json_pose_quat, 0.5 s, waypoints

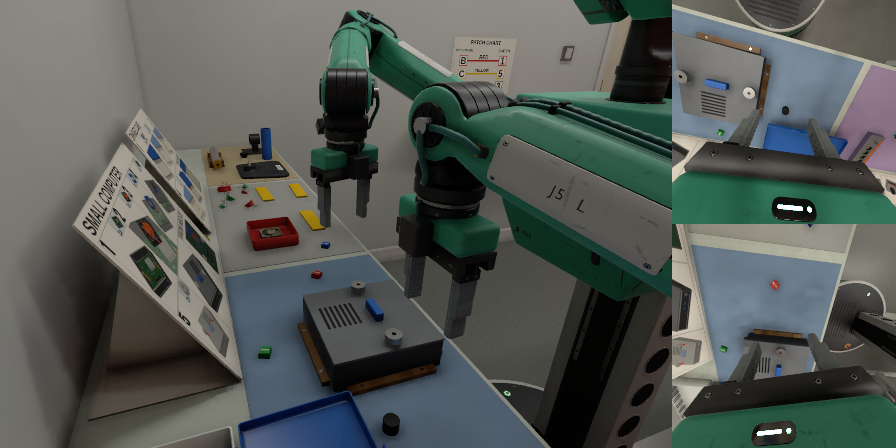R 495 -150 164, 0 1 -100, -96 -27 0, 70. L 497 139 163, 0 0 -100, -5 100 0, 70. Base. Camera 735 456 430, -32 -86 -40, -94 34 1
{"right": {"position": [0.495, -0.150, 0.164], "rotation": [0.004, -0.798, 0.602, 0.002], "gripper": 0.070}, "left": {"position": [0.497, 0.139, 0.163], "rotation": [0.000, -0.023, 1.000, -0.002], "gripper": 0.070}, "base": [0.000, 0.000, 0.000]}

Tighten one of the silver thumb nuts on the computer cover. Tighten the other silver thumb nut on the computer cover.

{"right": {"position": [0.495, -0.153, 0.166], "rotation": [0.003, -0.798, 0.603, 0.001]}, "left": {"position": [0.497, 0.143, 0.165], "rotation": [0.000, -0.023, 1.000, 0.000]}}
